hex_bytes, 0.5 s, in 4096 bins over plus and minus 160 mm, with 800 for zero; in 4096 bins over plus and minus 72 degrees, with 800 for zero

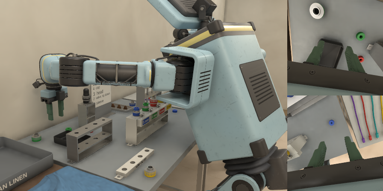R 206 258 1544, 0 100 0, 65 0 76, 44. L -373 396 1124, 0 100 0, 46 0 89, 50. Base. Camera 501, 1 26 97, 100 -2 0

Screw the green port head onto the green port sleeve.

800800800800800800990A804F59198088038118C1800800800
